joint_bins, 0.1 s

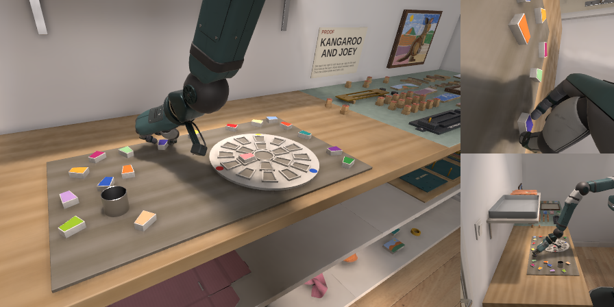R joints -17 87 71 -33 -55, 717 179 25, 58 -34 -74, 53 85 3, 13, tips 16 27 124, 16 66 126, 7 43 74. Torso joints 859. Base. Camera 134 352 318, 74 -46 -48, -51 -86 4

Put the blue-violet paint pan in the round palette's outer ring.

128 128 128 128 128 20 128 130 128 128 125 128 128 128 128 128 128 128 128
